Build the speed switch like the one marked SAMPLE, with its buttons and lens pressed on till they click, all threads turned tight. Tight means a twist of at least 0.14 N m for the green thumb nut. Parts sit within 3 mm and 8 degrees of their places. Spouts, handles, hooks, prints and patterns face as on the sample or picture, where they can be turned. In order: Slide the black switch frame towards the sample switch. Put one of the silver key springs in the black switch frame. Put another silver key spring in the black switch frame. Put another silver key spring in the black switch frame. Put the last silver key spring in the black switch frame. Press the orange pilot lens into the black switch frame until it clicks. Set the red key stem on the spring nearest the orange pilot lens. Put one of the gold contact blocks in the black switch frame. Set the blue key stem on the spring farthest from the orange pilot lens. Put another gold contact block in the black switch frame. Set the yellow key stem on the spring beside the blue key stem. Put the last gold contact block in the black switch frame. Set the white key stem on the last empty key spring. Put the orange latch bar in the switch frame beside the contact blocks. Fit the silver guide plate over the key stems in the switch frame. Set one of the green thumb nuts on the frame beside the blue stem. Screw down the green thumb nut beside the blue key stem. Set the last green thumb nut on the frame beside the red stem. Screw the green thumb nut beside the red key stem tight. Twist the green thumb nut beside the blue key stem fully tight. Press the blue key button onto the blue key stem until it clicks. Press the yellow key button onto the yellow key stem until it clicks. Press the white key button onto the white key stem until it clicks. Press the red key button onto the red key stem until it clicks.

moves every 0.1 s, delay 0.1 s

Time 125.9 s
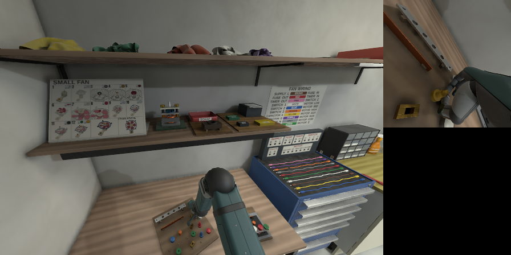C523 R503713392516598509452500588003t517533606i519557607m507544573e522580329

R500490499i500498500m500500497
R500484499m500500497
R503478502m500500497
R513474508500503500500t501502499i501497499m500500497
R525474514499506500500
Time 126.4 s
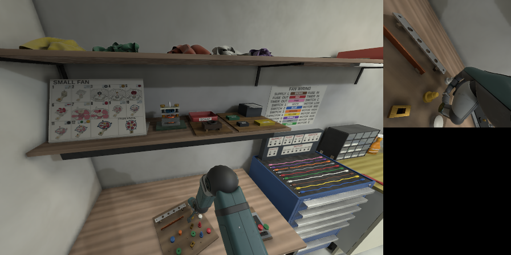C523 R504705392516598509452500588002t517534606i518557608m507544568e523575326

R536485521499508500500
R544500526500509500500
R547508528500510500500
R547510527500509500500
R541518523501508500500
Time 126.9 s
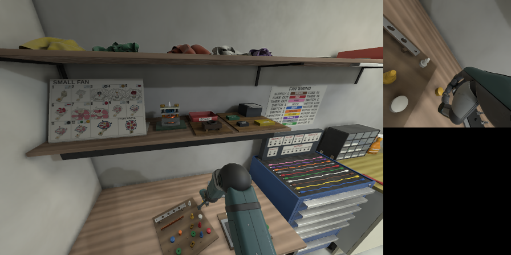C523 R525701405517598505467501594001t518534606i519557608m507544567e533574327

R533528518501506500500
R520529511
R508524504500501500500
R503513500
hold
